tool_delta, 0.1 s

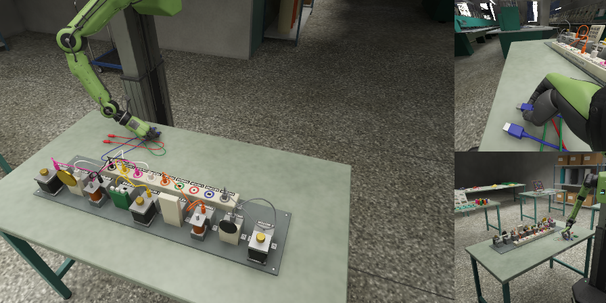R -340 784 1023, 40 82 42, 72 0 -69, 3, tips 17 34 123, 16 60 123, 6 44 69, -10 40 61. Base. Camera 796, -1 66 75, 100 1 0

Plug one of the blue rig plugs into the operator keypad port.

R507500489503502499497t500515495i502486495m500500497r500501497
